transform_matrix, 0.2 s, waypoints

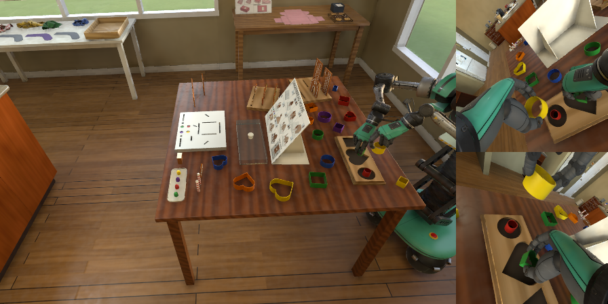R 556 -202 69, -1 3 -100, 94 34 0, 29, tips 14 24 124, 24 69 125, 6 67 126, -10 43 56, -22 42 50. L 595 -100 200, 0 -1 -100, -91 41 0, 46, tips 15 -16 125, 24 -77 126, 6 -77 125, -10 -43 56, -22 -42 51. Base. Camera 1552 505 1033, -27 -68 -68, -92 39 -3
right matrix: -0.339 0.941 -0.005 0.556 0.940 0.339 0.029 -0.202 0.029 0.005 -1.000 0.069; gripper: 0.029; thumb: 0.014 0.024 0.124; index: 0.024 0.069 0.125; middle: 0.006 0.067 0.126; ring: -0.010 0.043 0.056; little: -0.022 0.042 0.050
left matrix: -0.408 -0.913 0.000 0.595 -0.913 0.408 -0.007 -0.100 0.006 -0.003 -1.000 0.200; gripper: 0.046; thumb: 0.015 -0.016 0.125; index: 0.024 -0.077 0.126; middle: 0.006 -0.077 0.125; ring: -0.010 -0.043 0.056; little: -0.022 -0.042 0.051
base: 0.000 0.000 0.000

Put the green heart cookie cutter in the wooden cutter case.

right matrix: -0.331 0.944 0.003 0.557 0.943 0.331 0.029 -0.203 0.027 0.013 -1.000 0.044; gripper: 0.014; thumb: 0.016 0.035 0.122; index: 0.023 0.062 0.124; middle: 0.006 0.064 0.124
left matrix: -0.408 -0.913 0.001 0.594 -0.913 0.408 -0.007 -0.100 0.006 -0.003 -1.000 0.200; gripper: 0.031; thumb: 0.015 -0.028 0.123; index: 0.023 -0.071 0.124; middle: 0.006 -0.071 0.124; ring: -0.011 -0.043 0.056
